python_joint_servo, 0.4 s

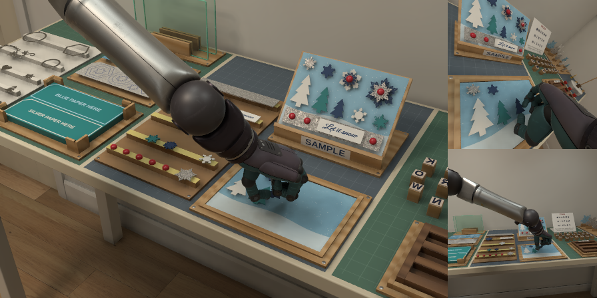R joints 24 91 -65 92 135 45 -75, 304 -534 23, 2 -5 -100, 39 -92 5, 6, tips 18 32 106, 18 62 108, 7 44 66, -10 42 59, -22 41 53. Torso joints 812. Base. Camera -425 -612 644, 80 18 -58, 21 -98 -2
arm.servo_j([0.412, 1.596, -1.132, 1.600, 2.365, 0.787, -1.311])
arm.gripper.move(0.006)
arm.move_thumb(0.018, 0.032, 0.106)
arm.move_index(0.018, 0.062, 0.108)
arm.move_middle(0.007, 0.044, 0.066)
arm.move_ring(-0.010, 0.042, 0.059)
arm.move_little(-0.022, 0.041, 0.053)
torso.move(0.812)
base.move(0.000, 0.000, 0.000)

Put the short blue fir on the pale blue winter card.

arm.servo_j([0.433, 1.606, -1.133, 1.582, 2.367, 0.791, -1.316])
arm.gripper.move(0.003)
arm.move_thumb(0.018, 0.033, 0.105)
arm.move_index(0.019, 0.058, 0.107)
arm.move_middle(0.007, 0.045, 0.066)
arm.move_little(-0.021, 0.041, 0.053)
